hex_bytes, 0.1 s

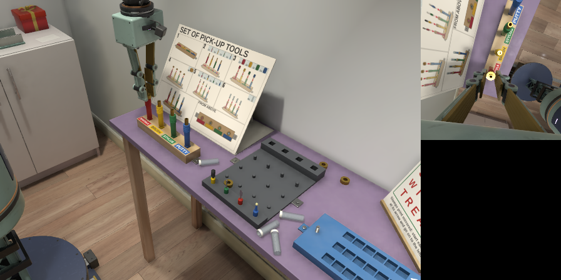R -195 507 941, 0 100 0, -60 0 -80, 23. Camera 637, 1 59 80, 100 -1 0

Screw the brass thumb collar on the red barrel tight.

8008008007FE7FE9F3FFF
